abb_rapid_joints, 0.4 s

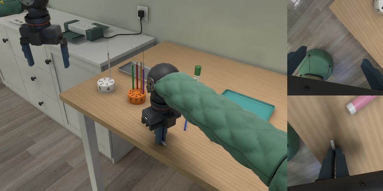R joints -43 96 43 123 93 -87 -4, 576 -514 816, 0 0 -100, 65 -76 0, 5. L joints 102 15 -84 95 -77 98 -98, 705 -137 990, 0 0 -100, 0 -100 0, 110. Torso joints 459. Camera 40 -518 1338, 82 9 -56, 10 -99 0
T_ROB_R: MoveAbsJ [-43.0,95.8,43.1,122.7,93.3,-87.3,-4.1], vmax, fine, tool0;
T_ROB_R: g_MoveTo 4.9;
T_ROB_L: MoveAbsJ [102.4,15.4,-83.9,95.5,-77.4,97.9,-98.4], vmax, fine, tool0;
T_ROB_L: g_MoveTo 110.0;
Set_torso [459.3];

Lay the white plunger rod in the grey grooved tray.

T_ROB_R: MoveAbsJ [-38.9,94.2,43.9,117.4,95.0,-92.3,2.6], vmax, fine, tool0;
T_ROB_R: g_MoveTo 0.0;
